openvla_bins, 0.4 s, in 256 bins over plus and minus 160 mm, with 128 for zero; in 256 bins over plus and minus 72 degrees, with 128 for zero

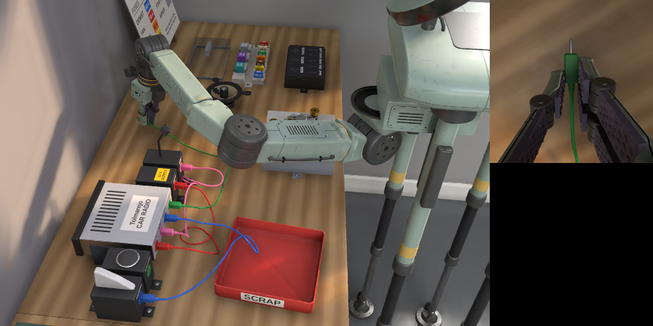R -280 -128 1518, -20 63 75, 61 -52 60, 12. Base. Camera 960, 0 -75 -66

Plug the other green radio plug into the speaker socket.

181 111 73 128 107 141 0 128 128 128
